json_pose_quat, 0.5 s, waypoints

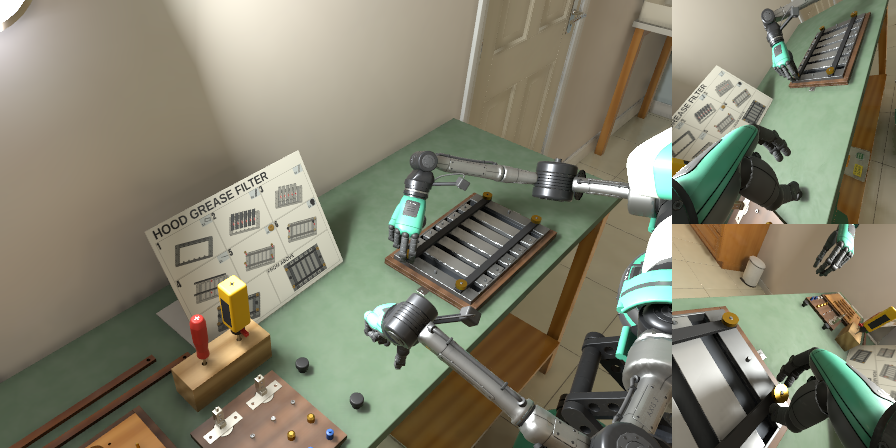R 598 28 54, 0 0 -100, -17 99 -1, 31, tips 15 24 125, 24 70 125, 6 70 125, -10 40 66, -22 39 59. L 470 402 155, 0 1 -100, -63 78 1, 37, tips 15 -21 125, 24 -73 125, 7 -73 125, -10 -40 66, -21 -40 59. Base. Camera 227 1054 991, 39 -68 -62, -87 -50 1
{"right": {"position": [0.598, 0.028, 0.054], "rotation": [0.002, -0.084, 0.996, -0.003], "gripper": 0.031, "thumb": [0.015, 0.024, 0.125], "index": [0.024, 0.070, 0.125], "middle": [0.006, 0.070, 0.125], "ring": [-0.010, 0.040, 0.066], "little": [-0.022, 0.039, 0.059]}, "left": {"position": [0.470, 0.402, 0.155], "rotation": [0.000, -0.332, 0.943, 0.004], "gripper": 0.037, "thumb": [0.015, -0.021, 0.125], "index": [0.024, -0.073, 0.125], "middle": [0.007, -0.073, 0.125], "ring": [-0.010, -0.040, 0.066], "little": [-0.021, -0.040, 0.059]}, "base": [0.000, 0.000, 0.000]}

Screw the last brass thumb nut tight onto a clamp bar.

{"right": {"position": [0.598, 0.029, 0.054], "gripper": 0.006, "thumb": [0.015, 0.032, 0.123], "index": [0.024, 0.061, 0.125], "middle": [0.006, 0.063, 0.125], "ring": [-0.010, 0.040, 0.065]}, "left": {"position": [0.470, 0.402, 0.154]}}
